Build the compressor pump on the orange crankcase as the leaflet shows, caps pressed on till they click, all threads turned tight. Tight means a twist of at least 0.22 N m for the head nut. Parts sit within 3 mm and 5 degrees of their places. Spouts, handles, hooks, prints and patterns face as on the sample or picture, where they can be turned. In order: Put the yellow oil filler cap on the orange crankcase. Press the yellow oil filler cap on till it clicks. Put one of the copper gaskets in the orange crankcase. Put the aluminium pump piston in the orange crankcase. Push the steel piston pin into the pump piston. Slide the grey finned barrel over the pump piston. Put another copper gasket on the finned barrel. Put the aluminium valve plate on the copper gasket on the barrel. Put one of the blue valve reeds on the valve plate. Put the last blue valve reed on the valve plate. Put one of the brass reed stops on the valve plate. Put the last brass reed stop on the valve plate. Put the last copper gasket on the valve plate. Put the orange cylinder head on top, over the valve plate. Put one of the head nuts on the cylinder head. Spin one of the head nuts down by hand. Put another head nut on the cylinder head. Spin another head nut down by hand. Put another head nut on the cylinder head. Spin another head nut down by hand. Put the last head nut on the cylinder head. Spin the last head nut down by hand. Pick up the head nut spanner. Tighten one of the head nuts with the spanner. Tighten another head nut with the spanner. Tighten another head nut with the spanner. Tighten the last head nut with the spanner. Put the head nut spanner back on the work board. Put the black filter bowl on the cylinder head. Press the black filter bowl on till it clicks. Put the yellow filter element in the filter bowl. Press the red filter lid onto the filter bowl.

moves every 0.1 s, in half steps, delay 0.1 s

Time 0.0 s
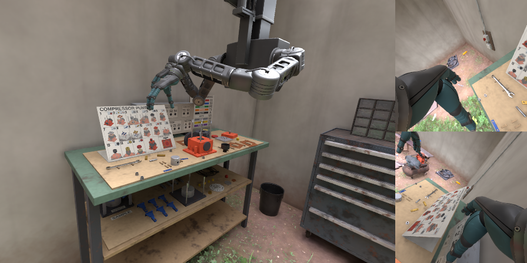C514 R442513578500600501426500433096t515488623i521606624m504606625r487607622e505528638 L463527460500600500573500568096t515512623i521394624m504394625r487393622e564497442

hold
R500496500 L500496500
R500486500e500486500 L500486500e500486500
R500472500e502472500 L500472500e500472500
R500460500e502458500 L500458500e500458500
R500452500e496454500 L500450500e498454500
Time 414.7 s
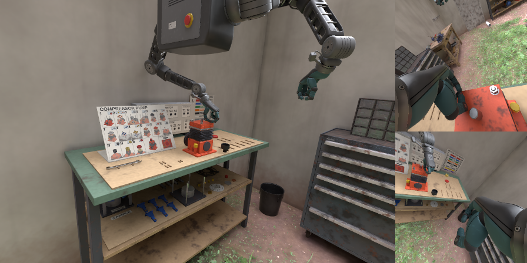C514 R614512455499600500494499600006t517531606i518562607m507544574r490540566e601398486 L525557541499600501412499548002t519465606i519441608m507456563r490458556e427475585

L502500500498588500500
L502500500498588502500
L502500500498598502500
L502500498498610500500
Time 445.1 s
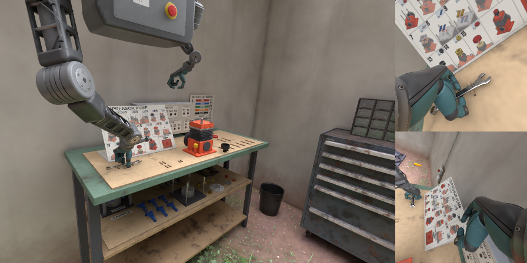C514 R468512551500600499400499494006t517531606i518562607m507544574r490540566e438397538 L417606470499600499569500428010t517471606i518435607m507457574r490460566e417506380

L500500500t500495500i500504501
hold
Li500505500
Lt500498500i500505500
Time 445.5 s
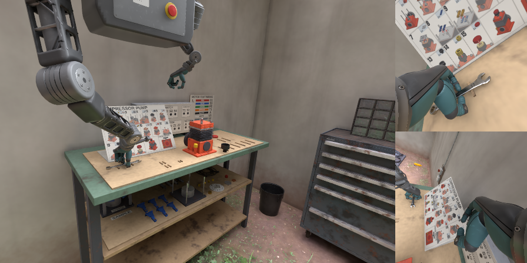C514 R468512551500600499400499494006t517531606i518562607m507544574r490540566e438397538 L417606470499600499569500428004t517467607i518439608m507457574r490460566e417506380

Lt500498500i500505500
Lt500502499i500501499
Lt501498498i501503498m500500498r500500498
Lt501495496i501505496m500500497r500500497
Lt501493497m500500497
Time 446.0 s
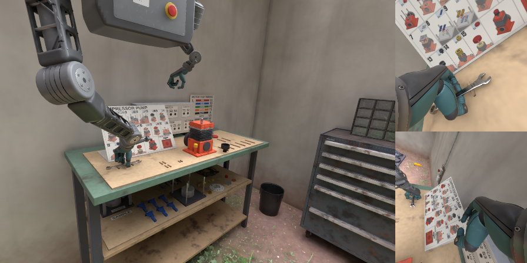C514 R468512551500600499400499494006t517531606i518562607m507544574r490540566e438397538 L417606470499600499569500428003t518467606i519442607m507457573r490460565e417506380

Lt501493497i501507497m500500497r500500497
Li501507498m500500497r500500497
L500492500m500500497
L500482500t500493497m500500497r500500497
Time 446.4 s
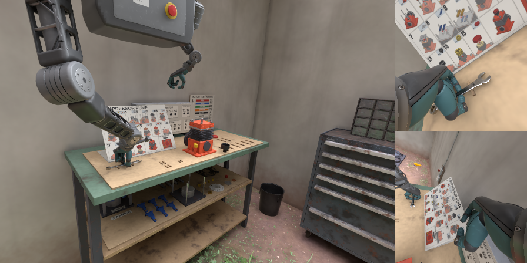C514 R468512551499600499400499494006t517531606i518562607m507544574r490540566e438397538 L417606470499600499569500428001t518466605i519442607m507457570r490460561e417506380

L500466500m500500497
L500456500
L500450500m500500497r500499498
L500454500
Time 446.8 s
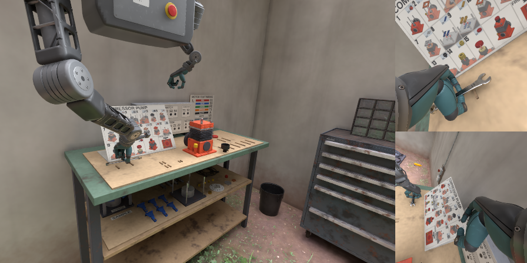C514 R468512551499600499400499494006t517531606i518562607m507544574r490540566e438397538 L417601470499600499569500428001t517466606i518442608m507457566r490460559e418505376

L500464500
L500478500i501507496m500499499r500499499
L500490500
hold
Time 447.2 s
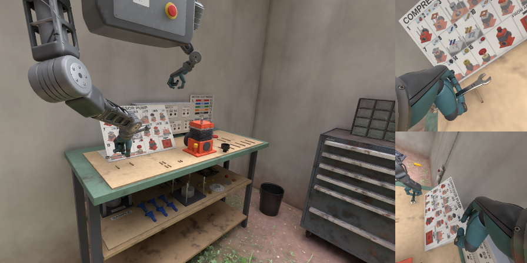C514 R468512551499600499400499494006t517531606i518562607m507544574r490540566e438397538 L417593470499600499569500428001t517466606i518442608m507456564r490458557e419503373

hold
hold
B500500496
B500499490
B500498483
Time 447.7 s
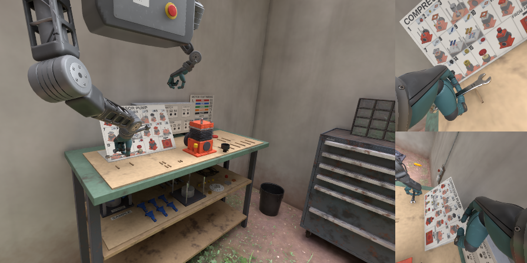C514 R468512551499600499400499494006t517531606i518562607m507544574r490540566e438397538 L417593470499600499569500428002t517466606i518442608m507456563r490458556e419503373

B500497476
B500496468
B500495461
B500495455
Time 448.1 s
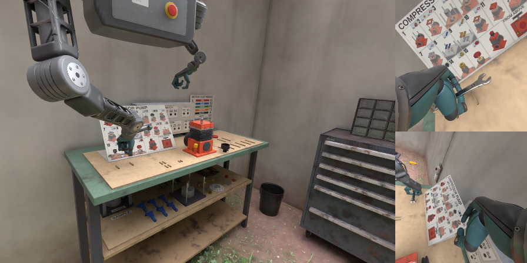C514 R477512550499600499400499500006t517531606i518562607m507544574r490540566e446397539 L420593473499600499564500423002t517466606i518442608m507456563r490458556e416503376

B500494449
B501493442
B502492437
B502491432
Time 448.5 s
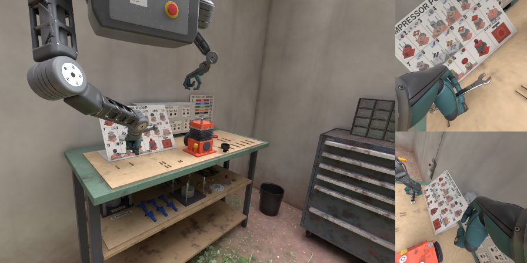C514 R495512547499600500401499515006t517531606i518562607m507544574r490540566e463397541 L428593478499600499553500415002t517466606i518442608m507456563r490458556e410503383

B502490427
B503490423
B504490419
B504489417
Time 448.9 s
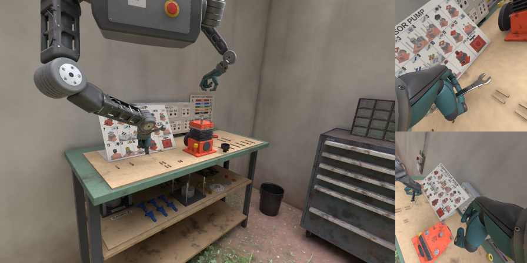C514 R520512539499600500406499534006t517531606i518562607m507544574r490540566e487397539 L441593485499600499534500406002t517466606i518442608m507456563r490458556e403503395

B505488414
B507488412
B508489410
B508489410
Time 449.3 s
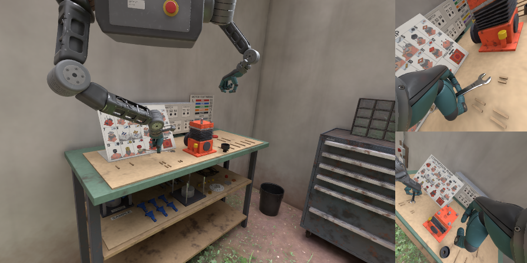C514 R549512521499600500419499559006t517531606i518562607m507544574r490540566e521397529 L458593492499600500508500400002t517466606i518442608m507456563r490458556e398503417

Lt501494498m500499499r500499499 B509490410
B510491411
B510491412
B510492414
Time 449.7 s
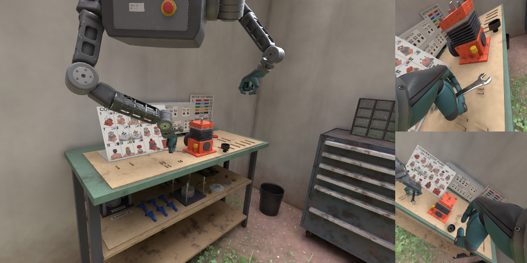C514 R570512500499600500437499577006t517531606i518562607m507544574r490540566e545397515 L475593494498600500482500402002t517466606i518442608m507455562r490457555e397503438

B510493416
B510494419
B510495422
B509496426
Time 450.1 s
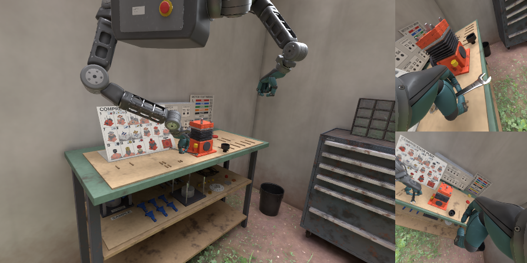C514 R583512479499600500454499589006t517531606i518562607m507544574r490540566e559397502 L488593493499600500462500407002t518466606i518442608m507455562r490457555e400503452

B508496431
B508497436
B508498442
B507499448
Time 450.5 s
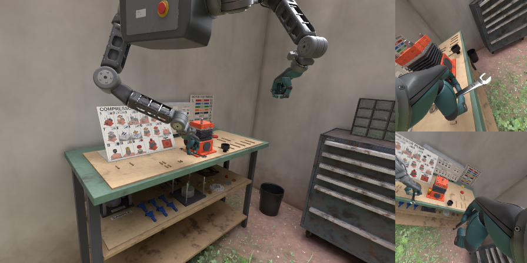C514 R590512458499600501473499596006t517531606i518562607m507544574r490540566e571397485 L500593491499600501444500417002t518466606i518442608m507455562r490457555e405503468

B505499454
B504499460
B504499467
B503500474
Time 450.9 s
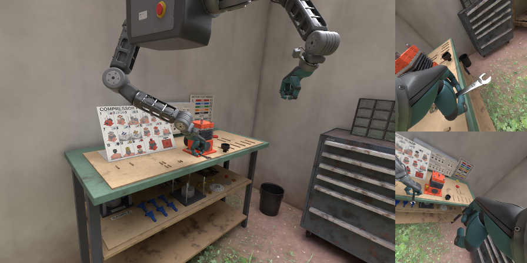C514 R591512443499600501486499599006t517531606i518562607m507544574r490540566e576397472 L507593488499600501434500425002t518466606i518442608m507455562r490457555e410503478

B502500482
B501500489
hold
hold
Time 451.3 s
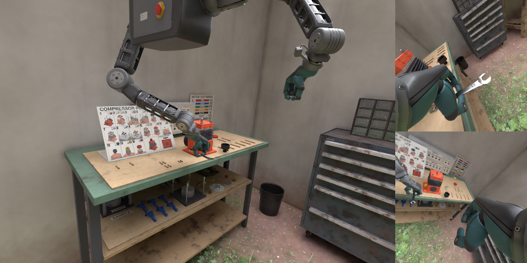C514 R591512437499600501492499600006t517531606i518562607m507544574r490540566e578397467 L510593486499600501429500429002t518466606i518442608m507455562r490457555e412503482

hold
hold
L502488504500502500500e496502510
L502474508500504500500e489502524
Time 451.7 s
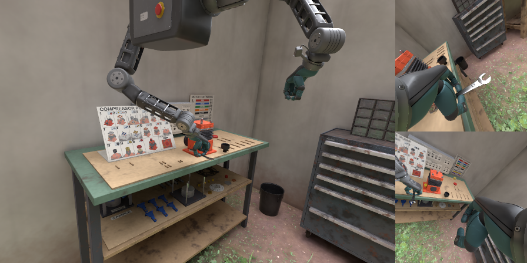C514 R591512437499600500492499600006t517531606i518562607m507544574r490540566e578397467 L510593486499600501429500429002t518466606i518442608m507455562r490457555e412503483

L504452516500508500500e481502538
L505436520500512500500e475500535
L507422522500514500500e473498529
L509418524500514500500e475496521
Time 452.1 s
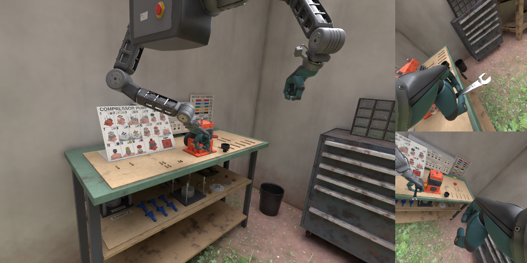C514 R591512437499600500492499600006t517531606i518562607m507544574r490540566e578398467 L511580491499600501424500435002t518466606i518443608m507455562r490457555e407504490

L509416526502514500500e478492511
L509418526502514500500
L509416524500514500500
L509418528500514500500
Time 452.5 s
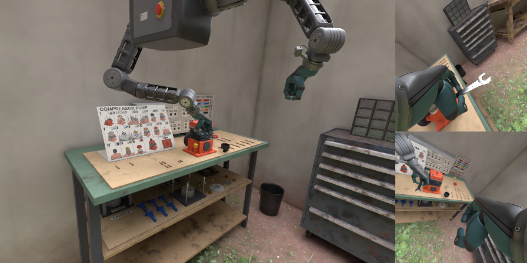C514 R591512437499600500492499600006t517531606i518562607m507544574r490540566e578397467 L513565495499600502419500442002t518466606i518443608m507455562r490457555e404502492

L509416528502514500500
L509418528502516500500
L513424536500520498500
L517436550500524498500
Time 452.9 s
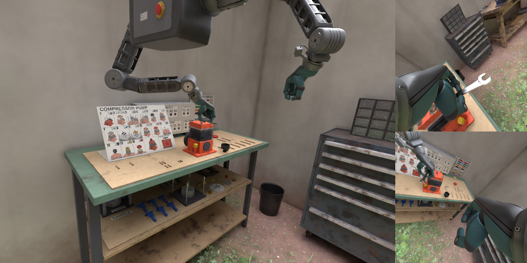C514 R591512437499600500492499600006t517531606i518562607m507544574r490540566e578397467 L515548501500600502413501451002t518466606i518443608m507455562r490457555e403503498

L522456569500532498500
L528476581500540498500
L530488591500544498500
L530494593500546498500
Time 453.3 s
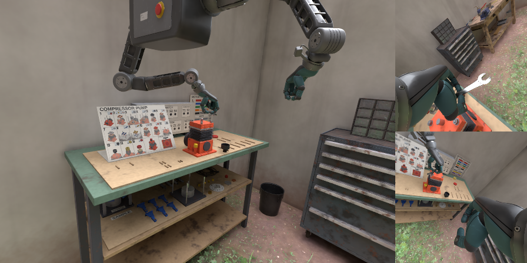C514 R591512437499600501492499600006t517531606i518562607m507544574r490540566e578397467 L520540515501600502404502473002t518466606i518443608m507455562r490457555e405504514

L532496593498546496500
L532498593498544496500
L532502593496544498500
L530504591496548498500
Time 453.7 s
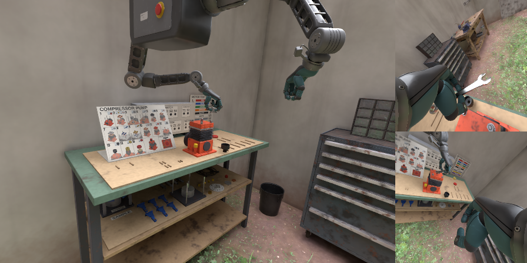C514 R591512437499600501492499600006t517531606i518562607m507544574r490540566e578397467 L527540534504600501400504505002t518466606i518443608m507455562r490457555e410498538

L530506591498546496500
L530512587498542496500
L528528577496538496500
L524548565498534498500
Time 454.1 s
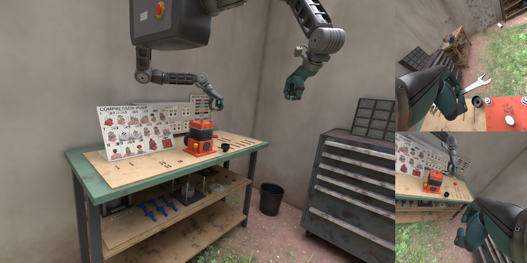C514 R591512437499600501492499600006t517531606i518562607m507544574r490540566e578397467 L534542554506600497408506538002t518466606i518443608m507455562r490457555e421489557

L515566542498526498500
L509572524500516498500
L504562512500508500500
L502542506
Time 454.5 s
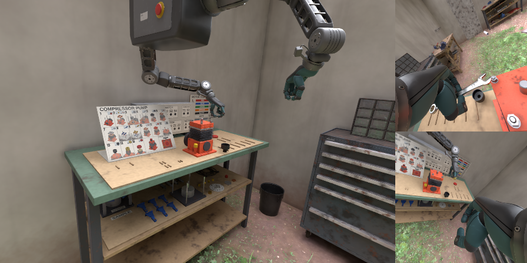C514 R591512437499600500492500600006t517531606i518562607m507544574r490540566e578397467 L536556561506600495414507550002t518466606i518443608m507455562r490457555e429491556

L502520504
hold
hold
hold
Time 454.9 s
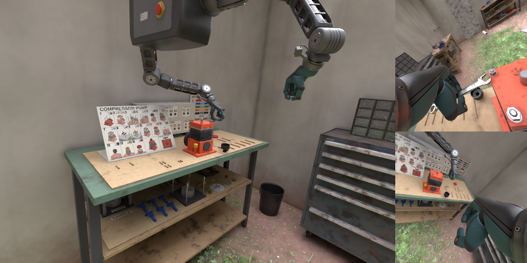C514 R591512437499600500492499600006t517531606i518562607m507544574r490540566e578397467 L536559561506600496414507550002t518466606i518443608m507455562r490457555e430492556

L500500498502504502500
L500498496502506504500
L500498494
L498498492502502502500
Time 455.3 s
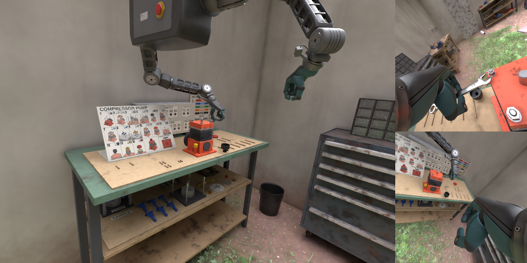C514 R591512437499600500492499600006t517531606i518562607m507544574r490540566e578397467 L536558561504600496415505553002t518466606i518443608m507455562r490457555e431492556

L496500490
L498500490
L496500492
L496500490
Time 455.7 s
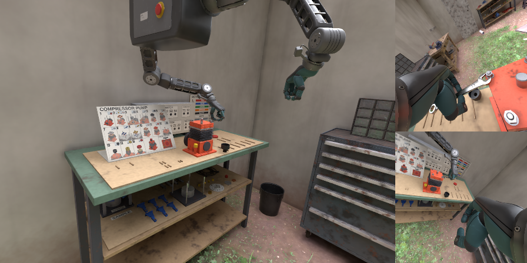C514 R591512437499600500492499600006t517531606i518562607m507544574r490540566e578397467 L535558559504600497415505553002t518466606i518443608m507455562r490457555e430492556

L496500490
L496500490
L498498492
hold
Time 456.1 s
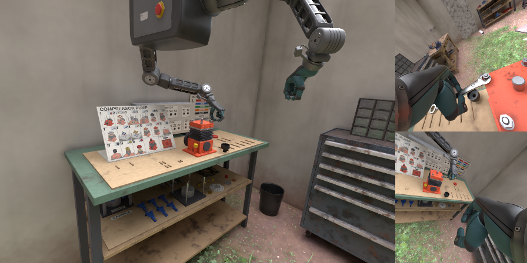C514 R591512437499600500492499600006t517531606i518562607m507544574r490540566e578397467 L535558557504600497415504553002t518466606i518443608m507455562r490457555e429492555

hold
hold
L508500494498516500500
L516500488500532500500
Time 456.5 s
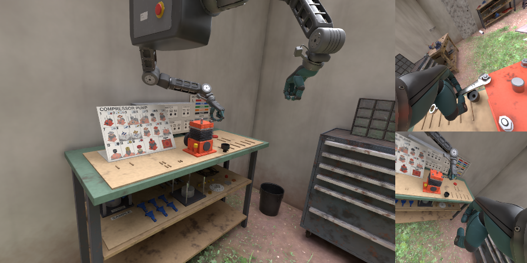C514 R591512437499600500492499600006t517531606i518562607m507544574r490540566e578397467 L535558557503600497416504554002t518466606i518443608m507455562r490457555e429492555

L522498485500540500500
L520498483500540500500
L518498482500538500500
L519498480500538500500
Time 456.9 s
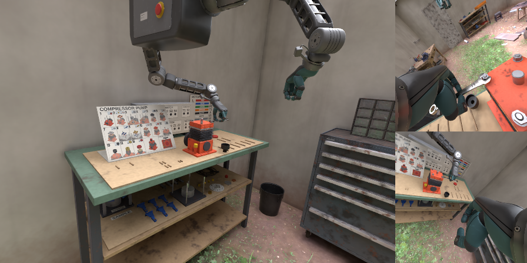C514 R591512437499600500492500600006t517531606i518562607m507544574r490540566e578397467 L539558553502600496433505575002t518466606i518443608m507455562r490457555e438491556

L517500478500540500500
L515498480500538500500
L508498486500524500500
hold
